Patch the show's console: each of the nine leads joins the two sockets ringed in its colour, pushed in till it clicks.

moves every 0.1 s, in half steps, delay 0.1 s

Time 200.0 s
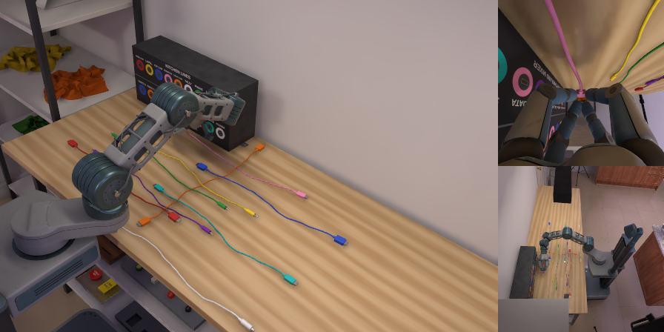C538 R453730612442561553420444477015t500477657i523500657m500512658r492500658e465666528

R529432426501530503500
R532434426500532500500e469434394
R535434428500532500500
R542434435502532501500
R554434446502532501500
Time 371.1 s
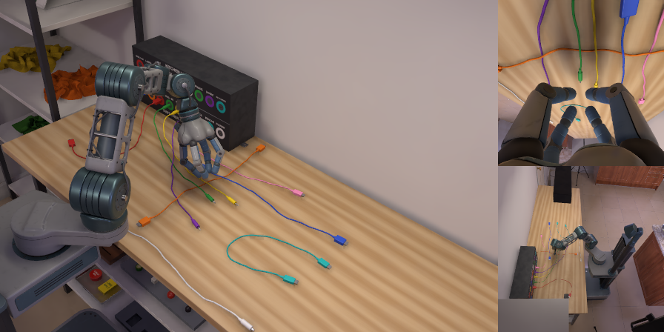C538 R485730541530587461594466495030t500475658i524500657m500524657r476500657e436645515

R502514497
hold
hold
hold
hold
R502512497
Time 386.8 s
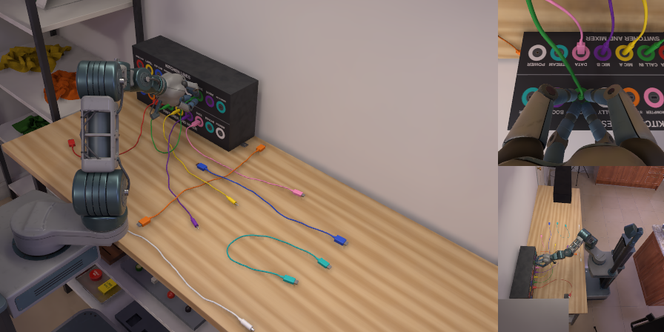C538 R467710617555553564471440575015t500478658i521500658m500512658r490500659e423643514

Rt500504499i495500498m500493497r508500496
Rt500513494i481500491m500480487r521500487
Rt500520489i470500482m500469477r533500476
Rt500521488i468500479m500465473r536500472
Rt500520488
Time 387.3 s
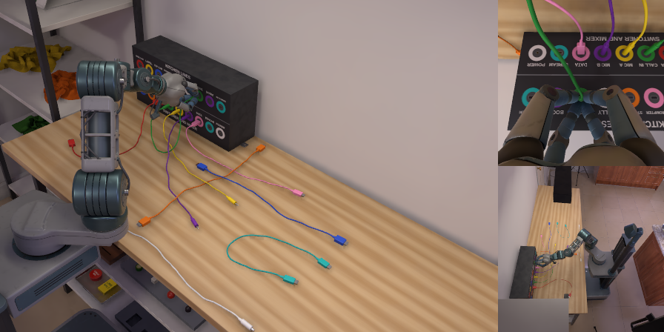C538 R467710617555553564471440575009t500482656i517500656m500510658r492500658e423643514

hold
hold
R500498500t500519489
hold
R500500500
hold
hold
R500502500
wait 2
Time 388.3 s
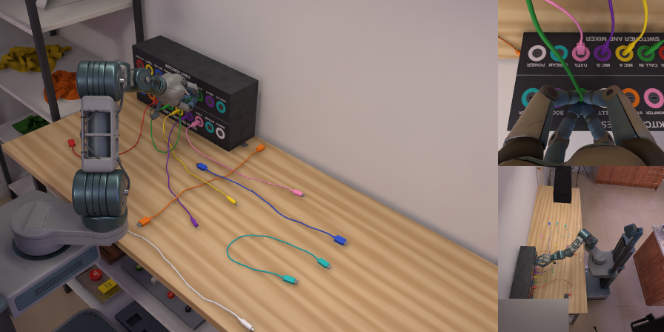C538 R467710617555553564471440575007t500483656i517500656m500509658r493500658e423643514

R501500503
R502500504
R506500506504500498500
R508502510505500496500
R511502513506500494500
R514502516506502494500
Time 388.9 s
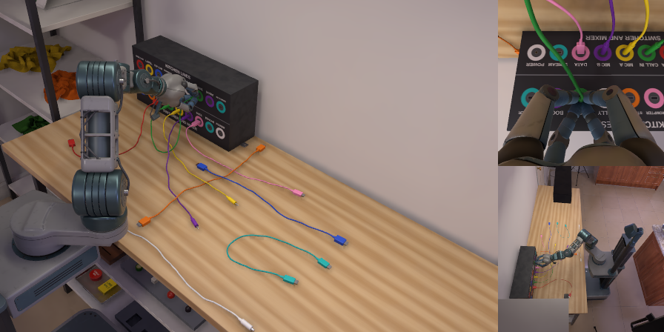C538 R467710618556552565470440574007t500483655i517500656m500509658r493500658e423644515

R514502516508500495500
R514500516508500495500
R518502520508500495500
R520502521508500495500
hold
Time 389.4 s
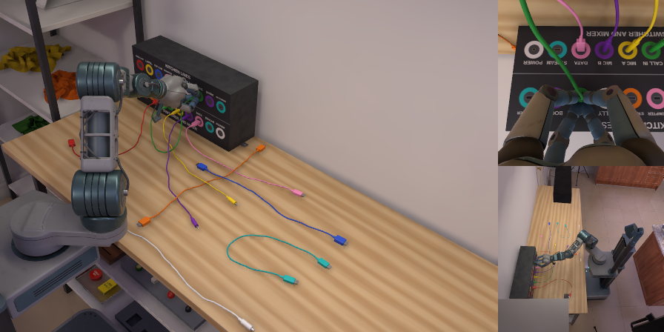C538 R468710619558547567468438571007t500483655i516500655m500509658r493500658e423645517

hold
R514500516t500517491i474500484m500471479r530500478
R510500511t500507496i489500494m500487492r514500492
R506500506t500499500i501500500m500501500r499500500
R503502502t500497500i502500500m500502500r497500500
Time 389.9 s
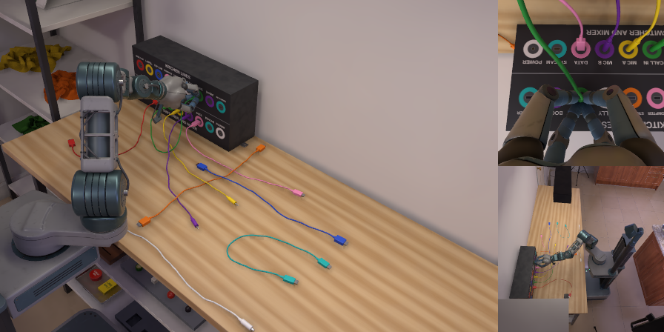C538 R468710619558545568467437570009t500482655i517500656m500510658r492500658e423645517

R502502501t500496500i504500500m500504499r496500499
Rt500491501i509500501m500514499r485500499
Rt500489501i511500501r485500499
Rt500494502i505500501m500511500
Rt500502501i500500501m500508500r492500500
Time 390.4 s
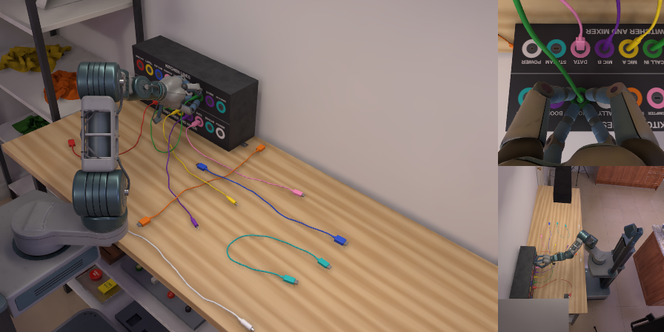C538 R468710619558544568467436570029t500472656i526500657m500520657r480500657e422645517

Rm500507501r494500501
Rr494500501
R498496496
R492492490r495500502
R484488481495500504500m500503501r498500501
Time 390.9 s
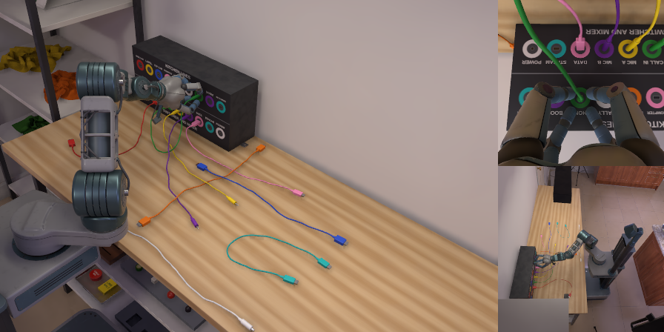C538 R468710619559544568467436570034t500474657i526500658m500527657r473500657e422645516

R479486473489502510500m500498500r502500500
R478486468482504515500
R477490460478506517500m500497500
R489496453480514518500
R505502447482524517500i499500500
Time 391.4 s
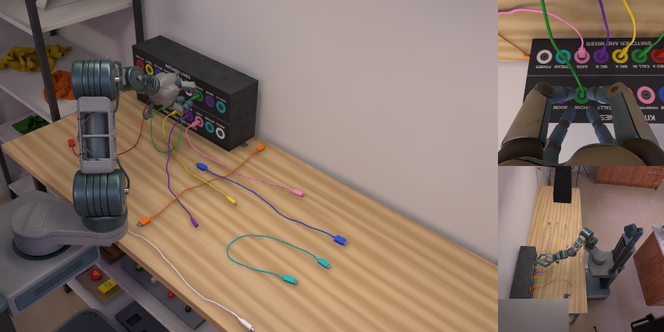C538 R462707611556556561474442577034t500474657i526500658m500527657r473500657e422640509

R521508447487532513500m500499500r501500500
R527512448491536511500
R531516449492536509500
R533516450495536509500i499500500m500499500
R533516450496536507500t500503499i494500498m500494498r505500498
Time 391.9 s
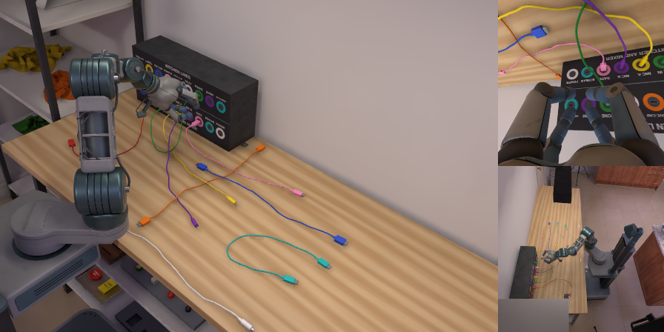C538 R467710596561569539504449586033t500474657i525500658m500526657r474500657e421639509

R533516450496538507500t500499500i499500500m500499500r501500500
R533516450496538507500t500500501i501500500m500501500
R533516450496536507500t500500501i503500501
R533516450498536508500
R535516451499536506500i499500500m500499500r501500500
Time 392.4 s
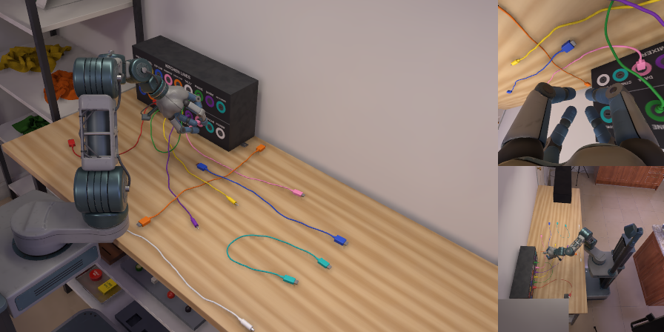C538 R475714582565574515536453581031t500474658i524500657m500524657r475500657e423640512

R535516451499536506500i501500500m500500501r500500501
R533516450499536509500i501500500e517514510
R533514450499536509500i501500500e518514509
R536516449500536507500e520512505
R535516451500536507500
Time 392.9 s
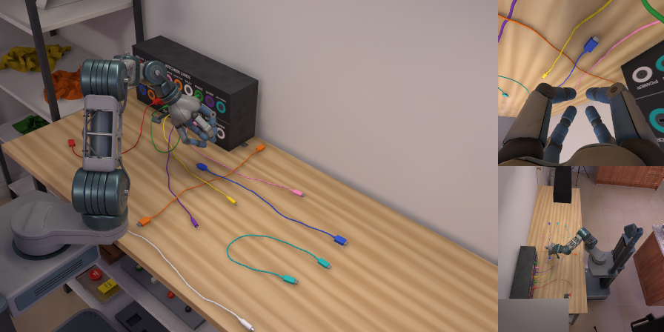C538 R484719568561579493564457564031t500475658i525500657m500525658r475500658e427643515

R536516449502536508500m500500499r500500499
R535516451503536507500
R533516450503536507500
R534516448503536507500
R534516448503536507500
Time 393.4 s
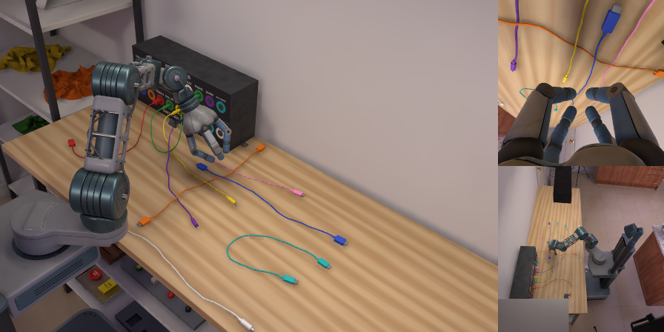C538 R493723554550583476584461538031t500475658i525500657m500525657r475500657e433645515

R533518450503536507500
R532520452505534508500
R530524455504528505500
R526526462503522502500
R516526477502512501500
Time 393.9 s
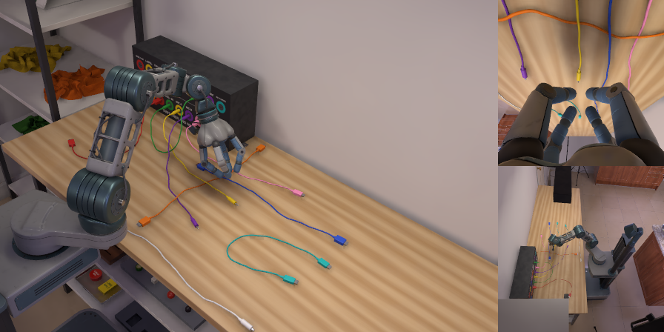C538 R500728541537587466593465511031t500475658i525500657m500525657r475500657e441648514

R509522489502504501500
R503514495
R501506498500500500500
hold
hold
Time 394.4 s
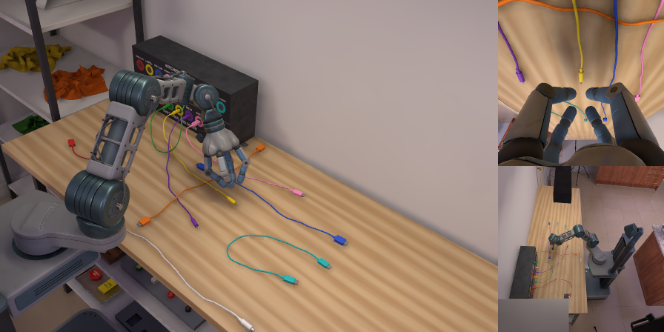C538 R503733536533587464594466503031t500475658i525500657m500525657r475500657e444649513

hold
R501510498
R504524498
R506540494
R506550494500498500500e508524498
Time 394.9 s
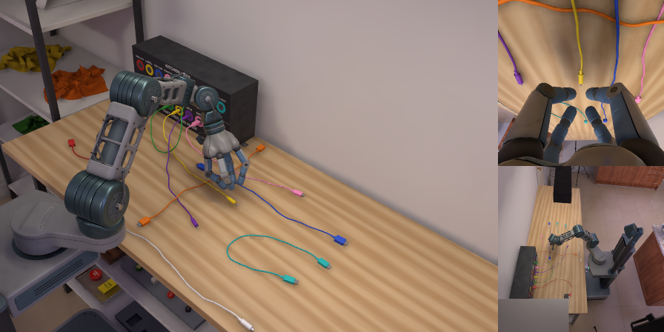C538 R504736536533587464594466503031t500475658i525500657m500525657r475500657e444650513

R503548495
R501542498
R500530500
R500518500
R500508500
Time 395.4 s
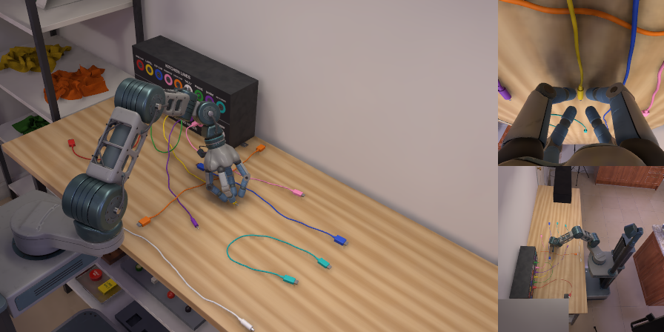C538 R505747535533587464594466504031t500475658i525500657m500525657r475500657e446655514

R500504500
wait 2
R500500500
R499498502
Rt500498500
R497498501
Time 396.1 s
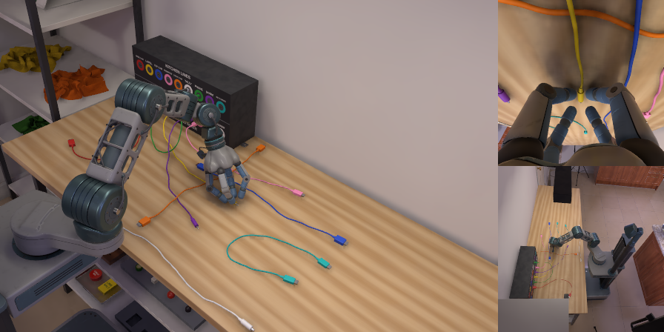C538 R504748535533587465594466504030t500476657i524500657m500525657r475500657e446655514

Rt500505500i496500500m500496500r504500500
R499498502t500505500
Rt500505500i495500500m500496500r504500500
Rt500505500i495500500m500496500r504500500
Rt500505500i495500500m500496500r504500500
